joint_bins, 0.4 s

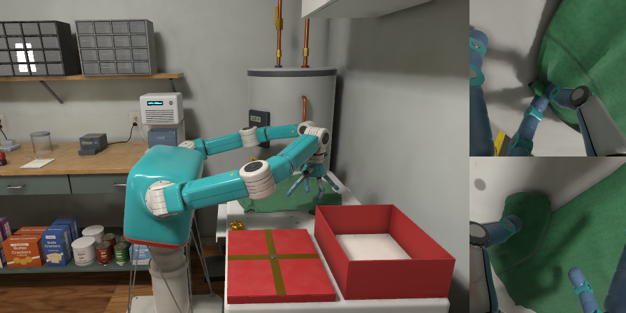R joints 111 41 -67 59 98 -107 -59, 592 -164 62, 0 0 -100, -23 97 0, 70, tips 0 -42 123, 96 0 108, 0 42 123, -96 0 109. L joints 109 33 -71 43 -85 102 -45, 637 163 20, 1 -1 -100, 19 -98 1, 0, tips 0 5 123, 75 0 122, 0 -7 125, -76 0 122. Torso joints 215. Base. Camera 306 -1214 529, 0 96 -29, 100 -1 -2

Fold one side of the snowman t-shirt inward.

136 144 118 192 155 141 197 142 128 128 128 128 128 128 128 128 128 128 128 128 128 128 128 128 128 128 128 0 128 128 128 128 128 128 128 128 128 128 128 128 129 128 128 128
